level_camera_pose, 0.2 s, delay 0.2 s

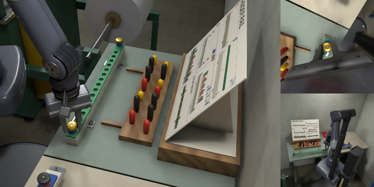R -164 677 601, 0 100 -1, -91 0 -42, 28. Base. Camera 745, 3 67 74, 100 -4 0
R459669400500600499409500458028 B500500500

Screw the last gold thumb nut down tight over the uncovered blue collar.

R459669400501600499409501542015
